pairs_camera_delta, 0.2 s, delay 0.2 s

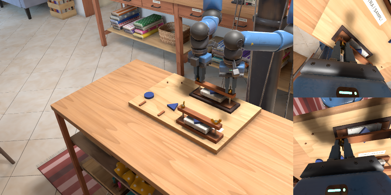R 240 -92 1344, 10 81 57, 70 35 -62, 16. L 351 -34 1243, 10 82 57, -96 -7 28, 16. Base. Camera 837, -10 -81 -57

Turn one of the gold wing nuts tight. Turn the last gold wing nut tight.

R: position x=+1 y=+0 z=-1 rotation rx=+1.1 ry=+9.0 rz=+6.3 grip=+26 | L: position x=-1 y=+0 z=+1 rotation rx=+1.2 ry=+9.1 rz=+6.3 grip=+26 | base forward=+0 left=+0 turn_left=+0.0
